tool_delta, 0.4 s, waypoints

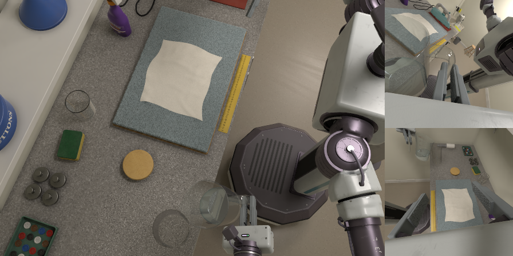R 94 738 577, -40 60 -70, -92 -31 26, 104. L 141 887 112, 12 34 93, 93 -37 2, 9. Camera 2045, 0 95 31, 100 0 0

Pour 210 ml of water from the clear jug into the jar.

R500500500500500500500 L508496458497504475491
